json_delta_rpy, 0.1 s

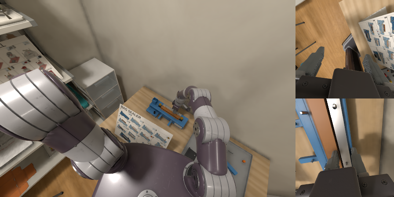R 542 -114 87, 0 1 -100, 90 -43 0, 31. L 172 411 391, 0 1 -100, 48 -88 0, 94. Base. Camera 15 18 907, 59 13 -80, 22 -97 0

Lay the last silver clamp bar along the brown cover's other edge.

{"right": {"position": {"x": -2.3, "y": -1.5, "z": 2.6}, "rotation": {"roll": 0.0, "pitch": 0.1, "yaw": -0.2}, "grip": 0.38}}
